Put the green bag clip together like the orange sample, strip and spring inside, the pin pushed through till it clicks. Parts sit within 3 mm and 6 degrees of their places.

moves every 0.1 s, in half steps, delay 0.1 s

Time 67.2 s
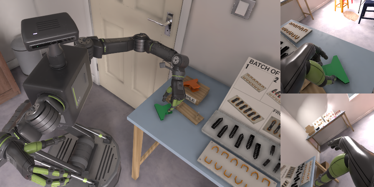C548 R454642320592527530533493406096t515488623i521606624m504606625r487607622l472604602e361696321 L541711428463592488468500595034t515487624i515420625m507456574r490460566l478461560e508682514

L500460502500500502500
L502478502
hold
hold
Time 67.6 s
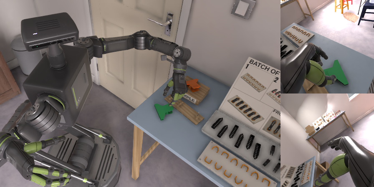C548 R454642320592527530533493406096t515488623i521606624m504606625r487607622l472604602e361696321 L542702428463592488468499595034t515487624i515420625m507456574r490460566l478461560e509678513

hold
B500500503
B500500510
B500500521
L500500502 B500500533
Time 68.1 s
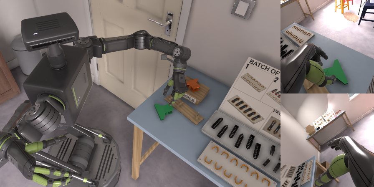C548 R455642320591527531534493406096t515488623i521606624m504606625r487607622l472604602e363696321 L542702430463592488467499594034t515487624i515420625m507456574r490460566l478461560e508678514

B500500543
B500500552
B500500560
B499500566
